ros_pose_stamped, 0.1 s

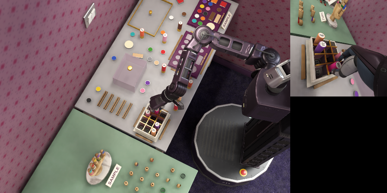R 515 100 76, 0 0 -100, 87 50 0, 13, tips 12 20 105, 13 56 106, 6 36 57, -9 35 51, -18 34 46. Base. Camera 474 688 1801, 6 -35 -94, -98 -21 2
pose: {position: {x: 0.5150, y: 0.1000, z: 0.0764}, orientation: {x: -0.501, y: -0.866, z: 0.000, w: 0.001}}
gripper: {position: 0.0132}
thumb: {thumb_x: 0.0125, thumb_y: 0.0205, thumb_z: 0.1049}
index: {index_x: 0.0130, index_y: 0.0561, index_z: 0.1062}
middle: {middle_x: 0.0055, middle_y: 0.0364, middle_z: 0.0571}
ring: {ring_x: -0.0086, ring_y: 0.0345, ring_z: 0.0509}
little: {little_x: -0.0181, little_y: 0.0338, little_z: 0.0457}
base: {forward: 0.0000, left: 0.0000, turn_left: 0.000}

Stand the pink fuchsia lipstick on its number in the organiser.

pose: {position: {x: 0.5151, y: 0.1002, z: 0.0765}, orientation: {x: -0.501, y: -0.866, z: -0.001, w: 0.001}}
gripper: {position: 0.0209}
thumb: {thumb_x: 0.0125, thumb_y: 0.0159, thumb_z: 0.1045}
index: {index_x: 0.0128, index_y: 0.0611, index_z: 0.1058}
middle: {middle_x: 0.0055, middle_y: 0.0364, middle_z: 0.0601}
ring: {ring_x: -0.0086, ring_y: 0.0340, ring_z: 0.0529}
little: {little_x: -0.0181, little_y: 0.0338, little_z: 0.0472}
base: {forward: 0.0002, left: 0.0000, turn_left: 0.000}
